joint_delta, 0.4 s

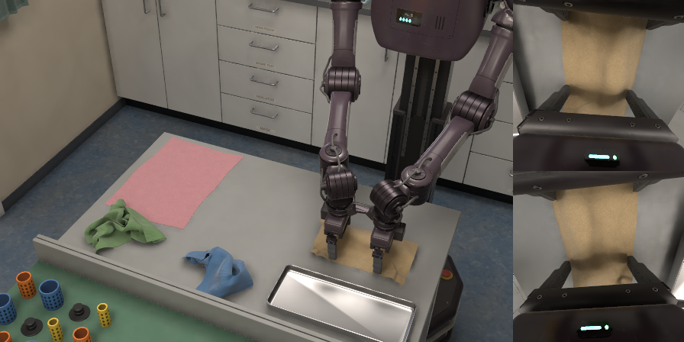R joints 23 -9 -12 59 -16 -93 -61, 508 -61 870, -18 0 -98, 98 3 -18, 107. L joints 25 -9 -11 57 -23 -93 -51, 508 56 869, -18 0 -98, -98 -3 18, 107. Torso joints 899. Base. Camera 1717 272 2069, -71 -33 -62, -42 91 -1

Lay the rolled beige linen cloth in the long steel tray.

R504501515503404493578497 L491499503523496488502497 B500500500
